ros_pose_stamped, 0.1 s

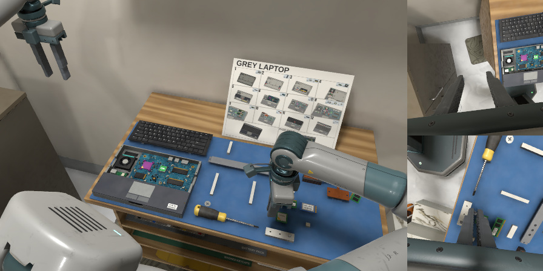R 415 -332 917, 0 0 -100, 100 1 0, 8. L 698 338 1155, 0 0 -100, -19 -98 0, 52. Base. Camera -56 -180 1696, 69 6 -72, 8 -100 0
right_pose: {position: {x: 0.4154, y: -0.3325, z: 0.9165}, orientation: {x: -0.704, y: -0.710, z: 0.002, w: 0.000}}
right_gripper: {position: 0.0078}
left_pose: {position: {x: 0.6979, y: 0.3379, z: 1.1545}, orientation: {x: 0.996, y: -0.094, z: -0.001, w: 0.002}}
left_gripper: {position: 0.0516}
base: {forward: 0.0000, left: 0.0000, turn_left: 0.000}

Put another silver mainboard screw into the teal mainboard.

right_pose: {position: {x: 0.4629, y: -0.2744, z: 0.9111}, orientation: {x: -0.582, y: -0.813, z: -0.001, w: 0.001}}
right_gripper: {position: 0.0000}
left_pose: {position: {x: 0.6985, y: 0.3382, z: 1.1541}, orientation: {x: 0.996, y: -0.095, z: -0.001, w: 0.003}}
base: {forward: 0.0000, left: 0.0001, turn_left: 0.000}
